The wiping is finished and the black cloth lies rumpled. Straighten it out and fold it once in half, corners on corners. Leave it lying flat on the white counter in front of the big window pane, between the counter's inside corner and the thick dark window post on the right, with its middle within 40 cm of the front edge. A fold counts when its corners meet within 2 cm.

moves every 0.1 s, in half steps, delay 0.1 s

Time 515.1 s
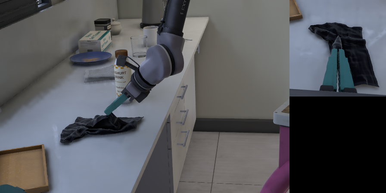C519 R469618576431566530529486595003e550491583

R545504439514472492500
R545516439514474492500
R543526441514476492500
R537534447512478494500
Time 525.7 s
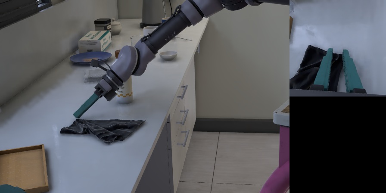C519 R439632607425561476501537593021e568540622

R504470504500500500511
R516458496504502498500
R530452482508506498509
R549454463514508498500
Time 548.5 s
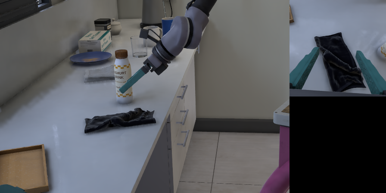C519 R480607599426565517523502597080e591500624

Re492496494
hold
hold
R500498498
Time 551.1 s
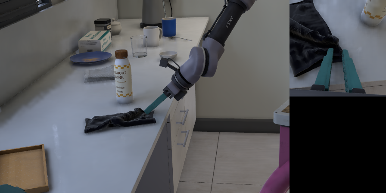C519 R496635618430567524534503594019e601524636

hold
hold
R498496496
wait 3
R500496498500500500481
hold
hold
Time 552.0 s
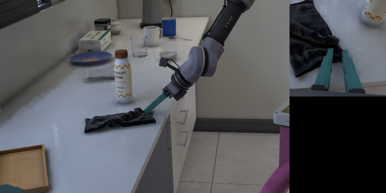C519 R496635618430567524534503594019e601524636

hold
hold
hold
R502492496
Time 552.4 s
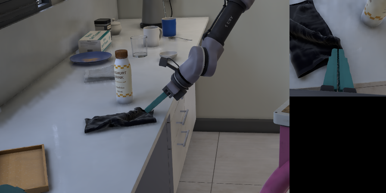C519 R496635618430567523534503594002e601524636

R504484496
R506478498
R508476498
R508480498
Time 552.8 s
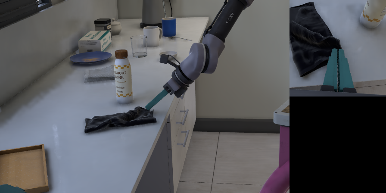C519 R497632617430567523534503594002e602521636

hold
R500496498
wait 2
R508498498502498500500
R516498496502494500500
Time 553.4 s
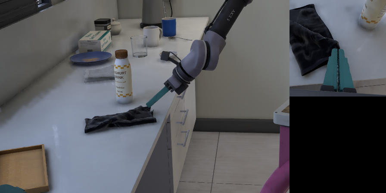C519 R497630617430567523534503594002e603519635

R522498496502490498500
R524498494502488498500
R520498496502490498500
R516498496502492498500
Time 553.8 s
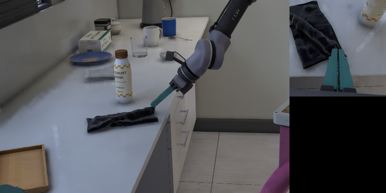C519 R502630617429568520528501596002e607518636

R508498496
R504498498500498500500
hold
hold
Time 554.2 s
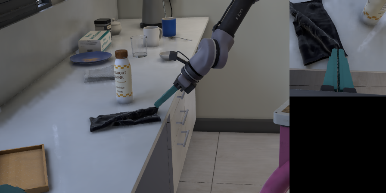C519 R504631617429568518524500597002e609517636

hold
R498500500496502502500
R498504504490504502500
R498506510484506504500
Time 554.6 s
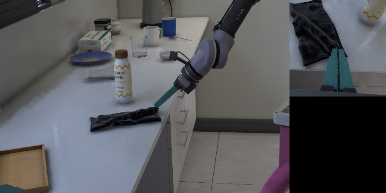C519 R504631617429568517525503597002e610518637

R496508512482508504500
R496508510484506504500
R498504506488504504518
R500500502492504502500
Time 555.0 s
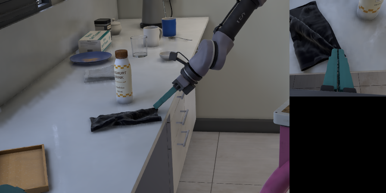C519 R503633620428568512530515594002e614523639

R500494500
R500492498500500500500
R500490498500500500524
R502482502
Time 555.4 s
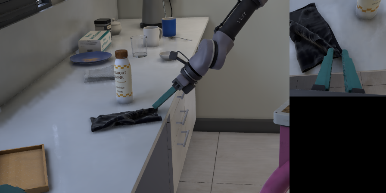C519 R503633621427568511531518594026e616524639

R500468504502498500514
R490452496504496500500e488450486
R474440482508492500516e472440480
R455436465512488502500e454440473
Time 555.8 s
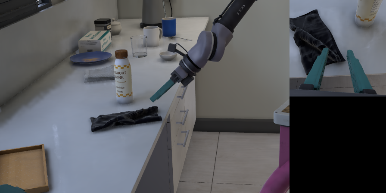C519 R501625621427568511529516594053e615517637

R441436451514484502515
R435436445514482502500
R437436445514484502509
R445446453514486502500
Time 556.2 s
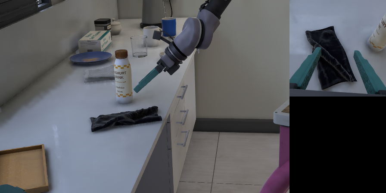C519 R488611611425566509517506598080e604504630

R459458463512490502500
R478476480
R494490490502498500500
hold
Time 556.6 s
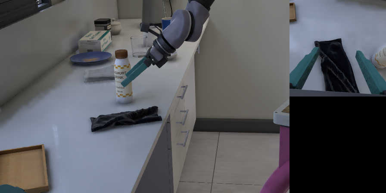C519 R481604605424564509511500599080e595496624

hold
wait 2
R502498500
hold
R502498500
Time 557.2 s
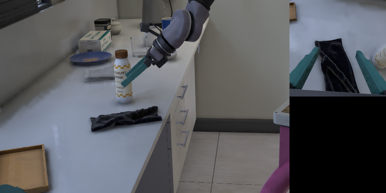C519 R481604605424564508511500599080e595496624

hold
hold
hold
R504520500500494500492
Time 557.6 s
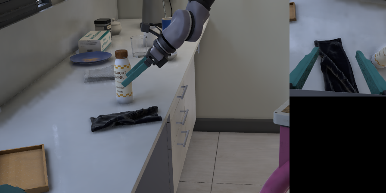C519 R481604605424564508511500599080e595496624

R508544502498488498477
R512564504498484498500
R514574502500480498464
R514578504500478498500
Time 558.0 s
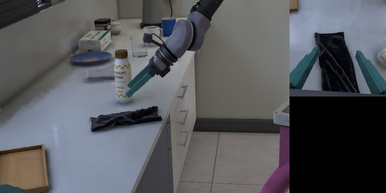C519 R483616606424565500501501600072e597505629

R512572504500480498500
R508552500500488498500
R504532498
R502524498
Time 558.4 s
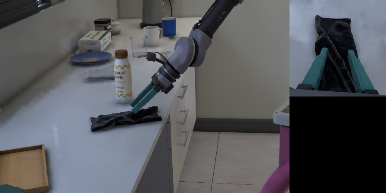C519 R485630607426566491489501599044e599520634

R502524498
R500520498
R500514498
hold
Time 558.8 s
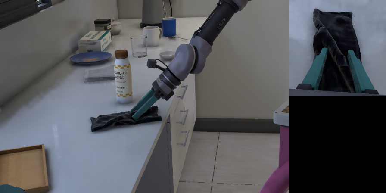C519 R485635607426566492489501599044e599525636

R502500498500500500515
hold
hold
hold
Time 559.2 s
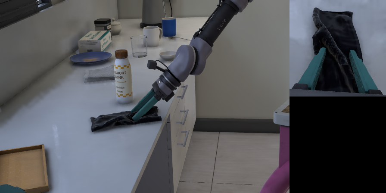C519 R485635607426566491489501599058e599527636

R500500498500502498516
hold
R500500498500500500500
hold
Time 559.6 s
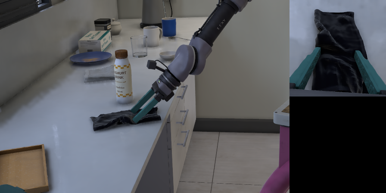C519 R485635607426567492490501599074e598526636

hold
hold
R500484498
R500464498
R500442498
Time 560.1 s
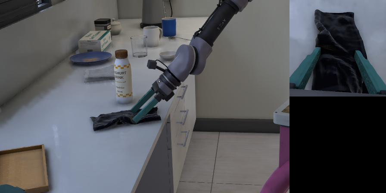C519 R485634607426566492490501599074e599525636

R500426500500502500504e504428482
R498410502500504502500e510416478
R498400500500504504506e516416474
R500410500e518426476
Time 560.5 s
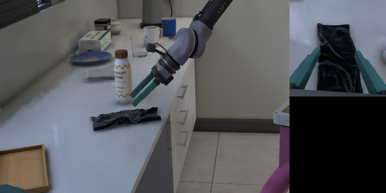C519 R485619608425566493491501600074e600511632

R500430500502502502500
R500462500
R500486498
hold
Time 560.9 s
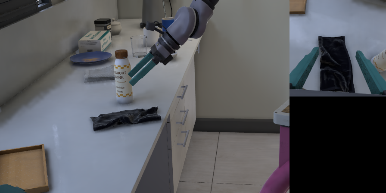C519 R485605608424565495493500600080e603498628

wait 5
R500498496
hold
hold
hold
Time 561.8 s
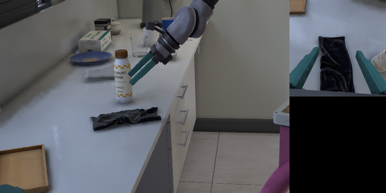C519 R485604608424565495493500600080e603498628

R482512494500500500495
R462528489500498502487
R446542483
R438548485502496502479
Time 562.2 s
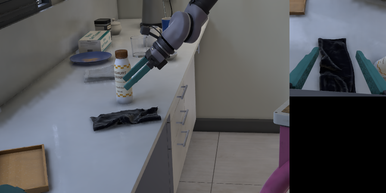C519 R479609607424564494492500600080e599502628

R434552481
R434554483500496500490
R434554483
R440554483502498502500
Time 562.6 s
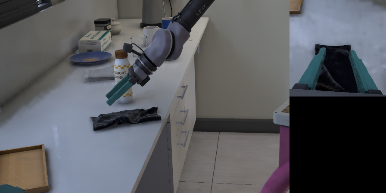C519 R464621604424564492489500599051e586515628

R460544487502498502500
R482532494
R494526498
R498524498
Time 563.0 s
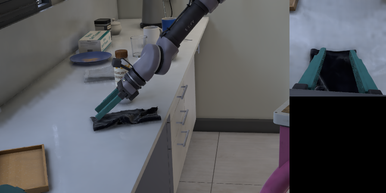C519 R456631602423564491488499599051e577526626

R500520498
R500514498
R502506498
R500500498500500500497
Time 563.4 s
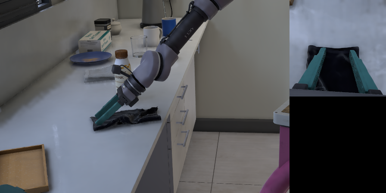C519 R456635602423563491488499599051e576531627

R494500498500500500496
R486500500500500500509
R478500500
R472500500
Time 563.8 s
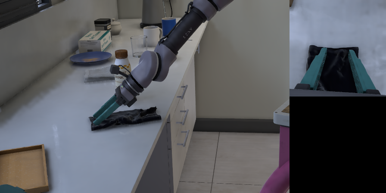C519 R454635602423563491488500599047e575532626

R470500500
R472500500
R476500500
R482500500500500500512
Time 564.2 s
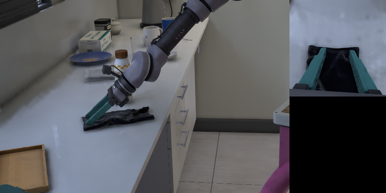C519 R448635603423563491488500599050e571533623

R490498498
hold
hold
hold
R500486498
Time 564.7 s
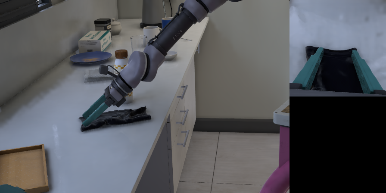C519 R446635603423563491488500599061e569533622

R500472498
R506458498
R514450500502500500506
R536442505500502500500
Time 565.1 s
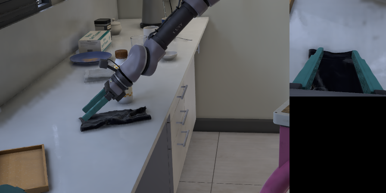C519 R447629603423563491488499599062e570529622

R558438509500504500511
R570440513500504500500e558432515
R572444511500502500504e560434513
R574444511500502500500e566440513
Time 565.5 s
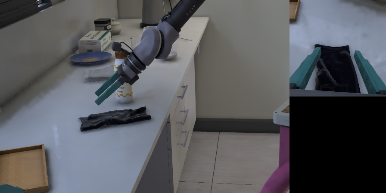C519 R459617606423563493491499600077e579515625

R572444511498504498503e568444511
R560452509e558454507
R546464505500502500500e544464503
R524478500
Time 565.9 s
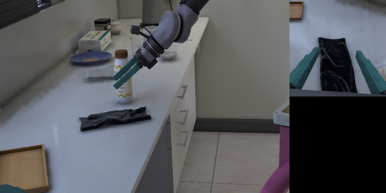C519 R474606608423564494493500600080e593503627

hold
hold
hold
R514516504500498498492
R526538510500494498478
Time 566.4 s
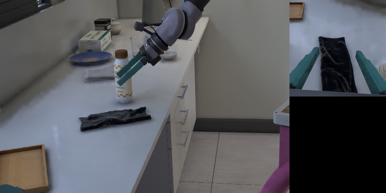C519 R475604608423563495493500600080e596500627

R538556517502492498500
R546568519502492496464
R548574519502490496500
R544572517500490496500
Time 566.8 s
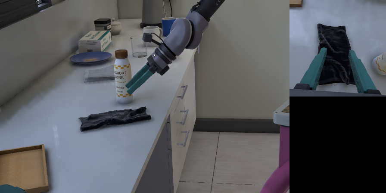C519 R483616612425565491488499599044e602510632

R532558511500494498500
R516540504
R506530500
R502526498
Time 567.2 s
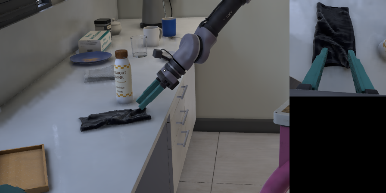C519 R490630615426566488483499599044e607522637

R500522498
R500516498
hold
R502500498500500500516
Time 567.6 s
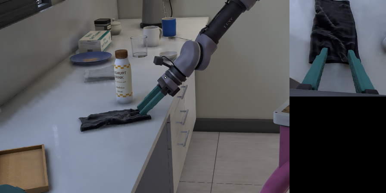C519 R490635615426566488483499599044e607527638

hold
hold
hold
R500500496
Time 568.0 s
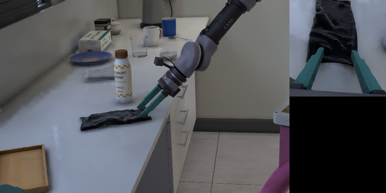C519 R490635615426566488483499599059e608528638

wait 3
R500498496
R500486498
R500474498
R498460496
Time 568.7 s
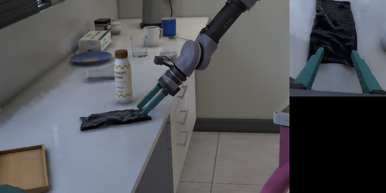C519 R490634615426566488483499599060e608527638

R494450494500500500508
R484436490500504500500
R472424484500508502516
R466418479500510504500
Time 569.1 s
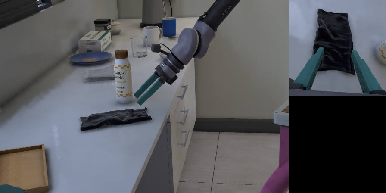C519 R488622614426566489485500599060e606517636

R466420481500510504520
R470432482500508502500
R476448486498506502500e480454474
R488470492e490474486
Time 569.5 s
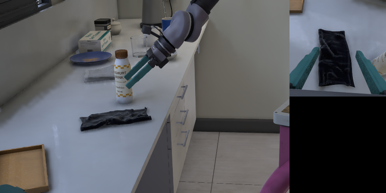C519 R481606610424564494492500600080e602503630

R496488496e498492496
Re500502502
hold
R502498498
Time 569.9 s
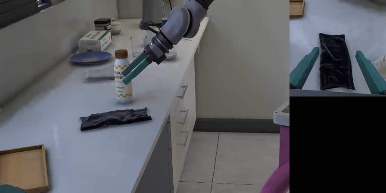C519 R479604610423564494493500600080e600500628

R502500498500502500496
R506508502500510500500
R508520506502520500487
R512530510502528498500
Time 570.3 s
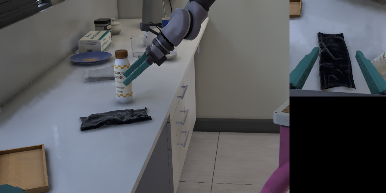C519 R480606611423564498498500600080e600500628

R514538510500534498479
R516540512500538498500
R518540512500538498492
R516540512502538498500
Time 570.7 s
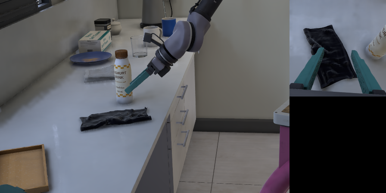C519 R483615614426565518524500597051e595503627

R516542514502538498492
R516540512500538498500
R514538512500536498497
R512536508500526498500
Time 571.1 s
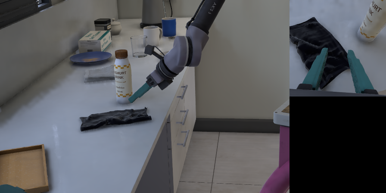C519 R487624617435566538550500586040e587510627

R508532504500516500500
R504530502
R502528498
R502522498
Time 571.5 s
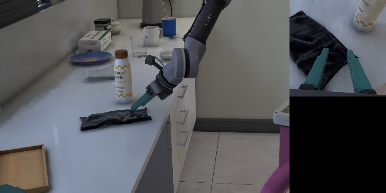C519 R488632618440566544559500581040e582518627

R500516498
R500508498
R500500498502500500520
hold
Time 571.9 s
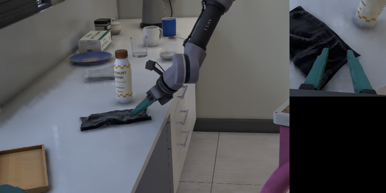C519 R488635618439566544559500581040e581522627

hold
hold
hold
hold
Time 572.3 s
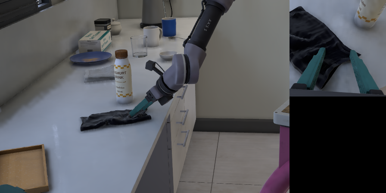C519 R488635618439566545559499581059e581522627

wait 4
R502498498
R502486498
R500472496
R494458494500502500500
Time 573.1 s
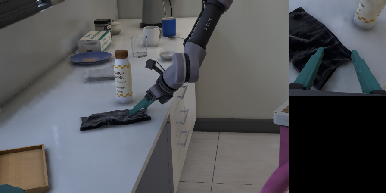C519 R488634618439566545559500581060e581521627

R488452490500506500505
R476454484500518500500
R464460475502528500510
R456464471502532502500
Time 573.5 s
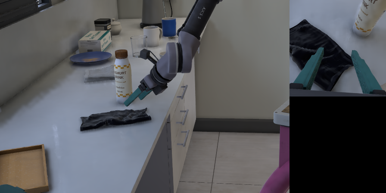C519 R484624616444566550566500575060e578513623

R456466469502534502514
R456466469502534500500
R455464467502534502504
R456466469504534502500e437500435
